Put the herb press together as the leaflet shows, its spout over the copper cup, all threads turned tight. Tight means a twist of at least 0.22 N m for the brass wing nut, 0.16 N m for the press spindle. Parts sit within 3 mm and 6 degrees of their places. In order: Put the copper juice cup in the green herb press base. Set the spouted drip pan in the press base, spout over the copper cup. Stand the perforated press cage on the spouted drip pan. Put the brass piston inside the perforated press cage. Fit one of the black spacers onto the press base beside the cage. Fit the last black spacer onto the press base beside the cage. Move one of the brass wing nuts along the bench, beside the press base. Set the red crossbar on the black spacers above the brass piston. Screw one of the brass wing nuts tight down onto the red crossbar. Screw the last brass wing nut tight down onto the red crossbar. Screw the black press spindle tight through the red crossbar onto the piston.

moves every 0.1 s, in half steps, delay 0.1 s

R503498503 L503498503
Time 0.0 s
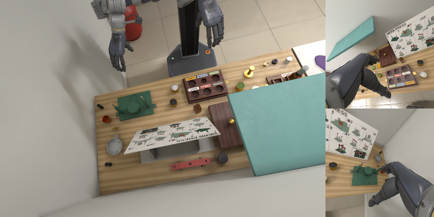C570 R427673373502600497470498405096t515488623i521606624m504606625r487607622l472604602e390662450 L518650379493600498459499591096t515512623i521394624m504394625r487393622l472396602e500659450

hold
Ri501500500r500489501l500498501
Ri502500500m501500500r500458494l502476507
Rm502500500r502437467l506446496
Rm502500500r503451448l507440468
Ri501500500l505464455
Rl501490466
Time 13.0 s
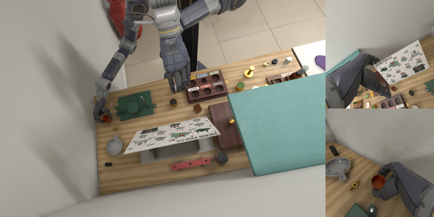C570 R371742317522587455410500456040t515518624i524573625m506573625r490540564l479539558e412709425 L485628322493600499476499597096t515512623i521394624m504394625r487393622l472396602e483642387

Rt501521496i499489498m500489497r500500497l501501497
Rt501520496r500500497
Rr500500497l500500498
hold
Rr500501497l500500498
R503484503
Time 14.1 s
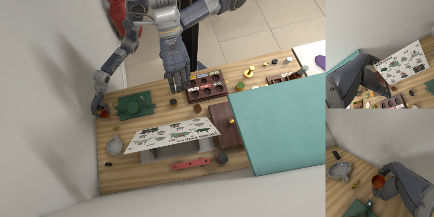C570 R374730327520587454409500459039t515518624i524572625m506573625r490541557l478541552e418712430 L485628322493600499476499597096t515512623i521394624m504394625r487393622l472396602e483642387

R540468587500508500500
R555478579500510500500e625528507
R572490567500512500500e651518490
R587504553501512499500e661500491
R591516539503514500500e658480497
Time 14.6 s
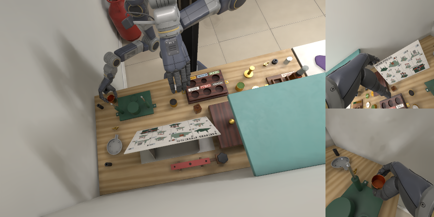C570 R387725345516586452405500468039t515518624i524572625m506573625r490542556l478542551e445717433 L485628322493600499476499597096t515512623i521394624m504394625r487393622l472396602e483642387

R592522526501514501500e648464506
R584522516500512500500e623456513
R570520512500510500500e593456516
R551514508500508500500e563464513
R534510504e539476508
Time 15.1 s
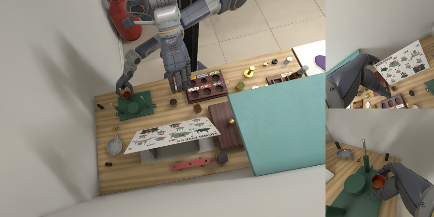C570 R410731351510586451402500480039t515518624i524572625m506573625r490542556l478542551e485706435 L485628322493600499476499597096t515512623i521394624m504394625r487393622l472396602e483642387

R520504502500502500500
R510502504
R506500503
hold
hold
hold
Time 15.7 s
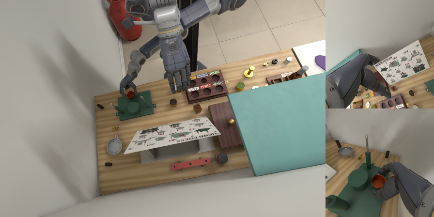C570 R412732351509586451402500481039t515518624i524572625m506573625r490542556l478542551e489703436 L485628322493600499476499597096t515512623i521394624m504394625r487393622l472396602e483642387

hold
hold
R500500503
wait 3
R503512503
R503524503501500499500
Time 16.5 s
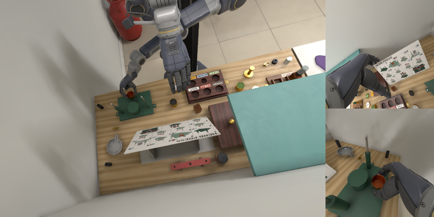C570 R412733351509587451402500481039t515518624i524572625m506573625r490542556l478542551e489703436 L485628322493600499476499597096t515512623i521394624m504394625r487393622l472396602e483642387

R503526503
R501524501
R501518501
R501512501
R501506501
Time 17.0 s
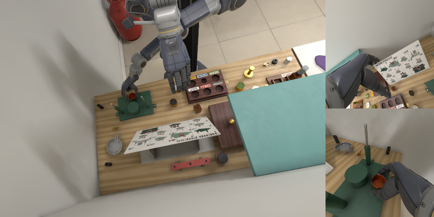C570 R412739351510587451402501481039t515518624i524572625m506573625r490542556l478542551e489703437 L485628322493600499476499597096t515512623i521394624m504394625r487393622l472396602e483642387

R500502503
hold
R501502501
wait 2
Rt501516497i499492498m500493498r500501500
Rt500505499i500497499m500497499
Rt500499500i500501500m500501500r500499500
Rt500498500i500502500m500502500r500499500
Rt500497500i500503500m500503500
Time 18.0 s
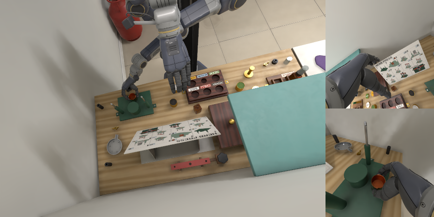C570 R412740351510587451402500481043t515516624i524574625m507574625r490542556l478542551e489703437 L485628322493600499476499597096t515512623i521394624m504394625r487393622l472396602e483642387

Rt500496500i500504500m500504500
Rt500490500i500513500m500512500r500500503l500499504
Rt500492500r500499503l500499503
Ri499508500r500499507l501498506
Rl501499503
